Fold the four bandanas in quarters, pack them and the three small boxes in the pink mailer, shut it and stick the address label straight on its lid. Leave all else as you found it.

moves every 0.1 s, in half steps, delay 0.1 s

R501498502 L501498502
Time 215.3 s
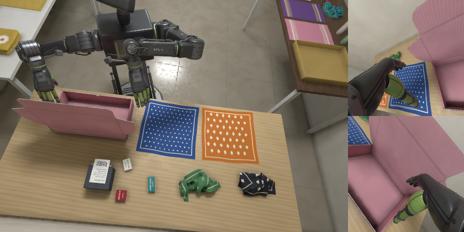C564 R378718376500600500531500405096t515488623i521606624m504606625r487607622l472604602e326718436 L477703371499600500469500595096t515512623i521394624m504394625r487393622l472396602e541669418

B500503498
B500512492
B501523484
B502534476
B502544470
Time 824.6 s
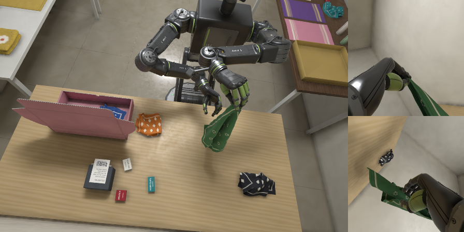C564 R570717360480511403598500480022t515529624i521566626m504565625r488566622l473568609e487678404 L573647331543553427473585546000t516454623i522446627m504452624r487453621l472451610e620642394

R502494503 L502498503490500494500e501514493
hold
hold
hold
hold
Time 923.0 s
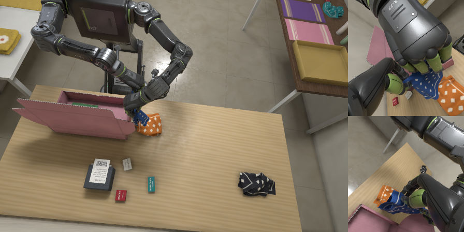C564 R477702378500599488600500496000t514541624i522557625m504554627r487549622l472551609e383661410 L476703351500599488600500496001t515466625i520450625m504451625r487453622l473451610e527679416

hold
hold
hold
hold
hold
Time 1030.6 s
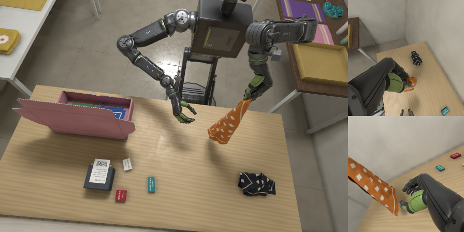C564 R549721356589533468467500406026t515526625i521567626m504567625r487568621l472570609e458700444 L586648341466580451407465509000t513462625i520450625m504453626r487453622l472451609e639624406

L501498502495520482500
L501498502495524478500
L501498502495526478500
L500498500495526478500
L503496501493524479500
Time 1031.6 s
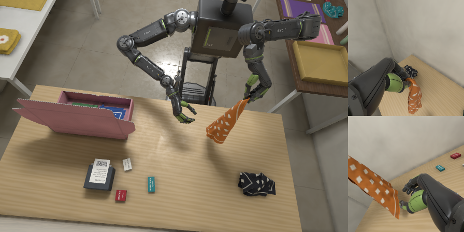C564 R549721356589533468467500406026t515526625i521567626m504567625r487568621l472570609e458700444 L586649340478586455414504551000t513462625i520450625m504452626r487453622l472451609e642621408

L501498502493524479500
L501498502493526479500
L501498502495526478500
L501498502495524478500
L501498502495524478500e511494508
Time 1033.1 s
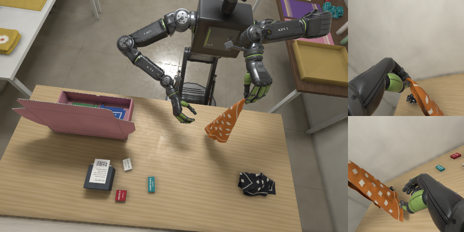C564 R549721356589533468467500406026t515526625i521567626m504567625r487568621l472570609e458700444 L585649340496586450472547584000t512462625i520450625m504452626r487453622l472451609e652620411

hold
L503498501500506496500
L503498501497514490500
L504498503495520487500e516498507
L502498503493524483500
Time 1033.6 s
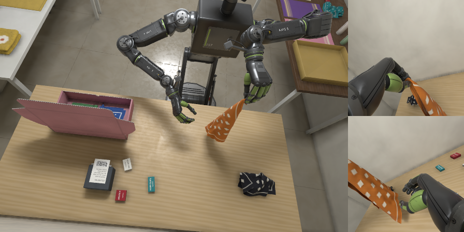C564 R549721356589533468467500406026t515526625i521567626m504567625r487568621l472570609e458700444 L585649339497586449480550585000t512462625i520450625m504452626r487453622l472451609e655620412

L501498502492526482500
L503500501492526482500
L501500502492526482500
L501500502492526482500
L501498502494526481500
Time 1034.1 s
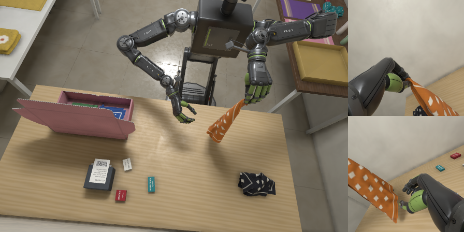C564 R549721356589533468467500406026t515526625i521567626m504567625r487568621l472570609e458700444 L584649339499582443508556582000t512462625i520450625m504452626r487453622l472451609e660621413

L501498502494526481500
L501498502492526482500
L503500501492526482500e521506504
L503500501492526482500
L501498502492526482500
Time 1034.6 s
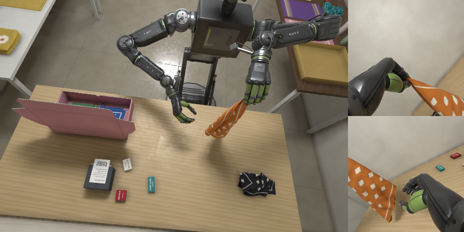C564 R549721356589533468467500406026t515526625i521567626m504567625r487568621l472570609e458700444 L584649338499578437541558571000t512462625i520450625m504452626r487453622l472451609e667624414

L503498501494526481500
L502498499494526481500
L502498499493526483500
L501498502493526483500
L501498502492526482500e511500508
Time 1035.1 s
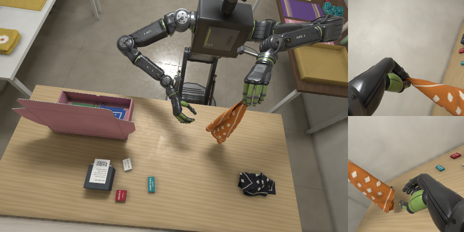C564 R549721356589533468467500406026t515526625i521567626m504567625r487568621l472570609e458700444 L584649338497574433564553555000t512462625i520450625m504452626r487453622l472451609e671626414

L503498501492526482500
L501498502489522481500
L500500500486520478500
L500500500485518476500
L500500500483516477500
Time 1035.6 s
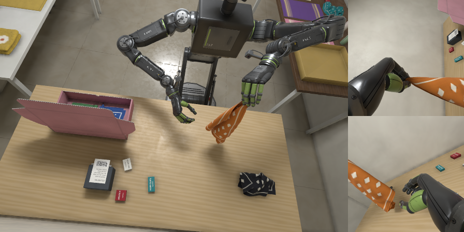C564 R549721356589533468467500406026t515526625i521567626m504567625r487568621l472570609e458700444 L583649337495568426584543534000t512462625i520450625m504452626r487453622l472451609e673626415

L499500503483516477500
L499500503483516477500
L501500502483516477500
L500500500482516476500e495490507
L500500500482516476500
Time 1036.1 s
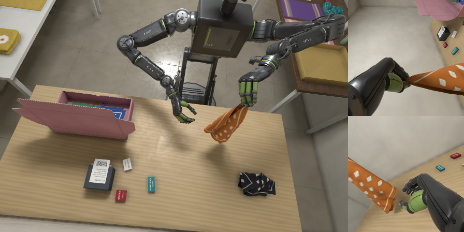C564 R549721356589533468467500406026t515526625i521567626m504567625r487568621l472570609e458700444 L583649336497554416596525513000t512462625i520450625m504452626r487453622l472451609e673625417

L500500500483516477500
L502500499483516477500
L502500499484516479500
L501500502486512483500e496494505
L501500502490508490500
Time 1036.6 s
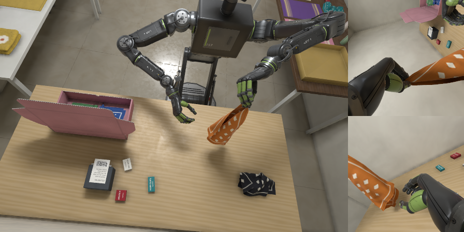C564 R549721356589533468467500406026t515526625i521567626m504567625r487568621l472570609e458700444 L582649335494540409600504495000t512462625i520450625m504452626r487453622l472451609e672623418

L501500502494506494500
hold
L504498503
hold
hold
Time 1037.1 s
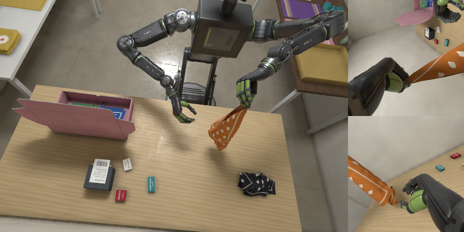C564 R549721356589533468467500406026t515526625i521567626m504567625r487568621l472570609e458700444 L582649335493537408600500492000t512462625i520450625m504452626r487453622l472451609e672623418

hold
hold
hold
hold
hold
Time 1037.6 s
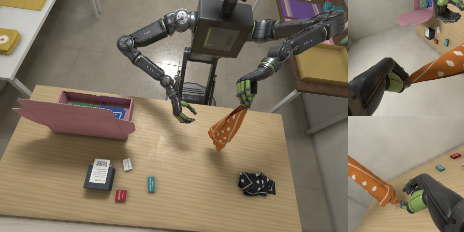C564 R549721356589533468467500406026t515526625i521567626m504567625r487568621l472570609e458700444 L582649335493537408600500492000t512462625i520450625m504452626r487453622l472451609e672623418

hold
hold
hold
hold
hold
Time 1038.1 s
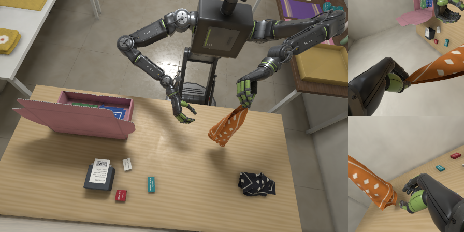C564 R549721356589533468467500406026t515526625i521567626m504567625r487568621l472570609e458700444 L582649335493537408600500492000t512462625i520450625m504452626r487453622l472451609e672623418

hold
hold
hold
hold
hold
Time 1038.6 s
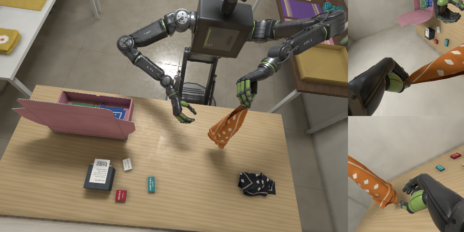C564 R549721356589533468467500406026t515526625i521567626m504567625r487568621l472570609e458700444 L582649335493537408600500492000t512462625i520450625m504452626r487453622l472451609e672623418

hold
hold
hold
hold
hold
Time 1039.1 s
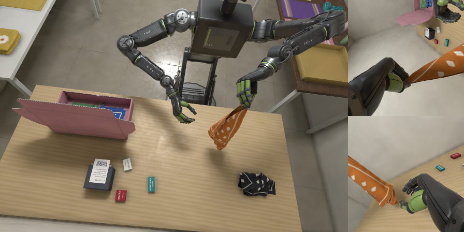C564 R549721356589533468467500406026t515526625i521567626m504567625r487568621l472570609e458700444 L582649335493537408600500492000t512462625i520450625m504452626r487453622l472451609e672623418

hold
hold
hold
hold
hold
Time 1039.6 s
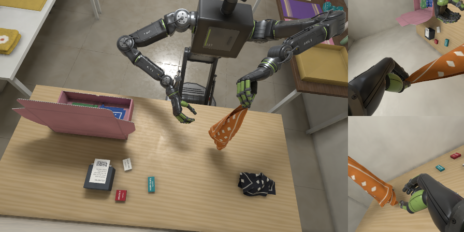C564 R549721356589533468467500406026t515526625i521567626m504567625r487568621l472570609e458700444 L582649335493537408600500492000t512462625i520450625m504452626r487453622l472451609e672623418

hold
hold
hold
hold
hold
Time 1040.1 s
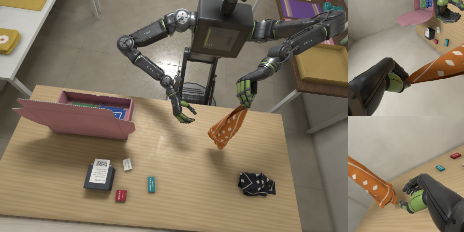C564 R549721356589533468467500406026t515526625i521567626m504567625r487568621l472570609e458700444 L582649335493537408600500492000t512462625i520450625m504452626r487453622l472451609e672623418

hold
hold
hold
R503498501t500502499i500498499m500498500r500498500l500498500 L502498503500504500500
R503500498 L504498503500510500500
